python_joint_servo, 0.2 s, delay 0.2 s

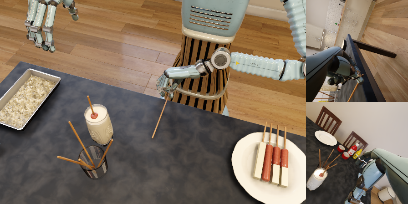R joints 15 98 17 119 -99 68 -141, 497 -338 374, 0 0 -100, 100 0 0, 108, tips 16 23 126, 25 155 127, 7 155 127, -11 156 122, -28 156 103. L joints 40 43 -77 127 9 -40 2, 335 -85 16, 50 0 -87, 0 100 0, 0, tips 17 -73 126, 16 -104 127, 7 -69 80, -9 -63 71, -21 -61 62. Torso joints 359. Camera 947 61 804, -57 -19 -80, -32 95 0
right.servo_j([0.256, 1.709, 0.293, 2.083, -1.736, 1.187, -2.465])
right.gripper.move(0.108)
right.move_thumb(0.016, 0.023, 0.126)
right.move_index(0.025, 0.155, 0.127)
right.move_middle(0.007, 0.155, 0.127)
right.move_ring(-0.011, 0.156, 0.122)
right.move_little(-0.028, 0.156, 0.103)
left.servo_j([0.692, 0.754, -1.352, 2.220, 0.151, -0.704, 0.027])
left.gripper.move(0.000)
left.move_thumb(0.017, -0.073, 0.126)
left.move_index(0.016, -0.104, 0.127)
left.move_middle(0.007, -0.069, 0.080)
left.move_ring(-0.009, -0.063, 0.071)
left.move_little(-0.021, -0.061, 0.062)
torso.move(0.359)

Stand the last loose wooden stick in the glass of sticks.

left.servo_j([0.682, 0.750, -1.354, 2.203, 0.140, -0.690, 0.025])
left.move_thumb(0.016, -0.069, 0.128)
left.move_index(0.017, -0.098, 0.127)
left.move_middle(0.007, -0.069, 0.081)
left.move_little(-0.020, -0.060, 0.062)
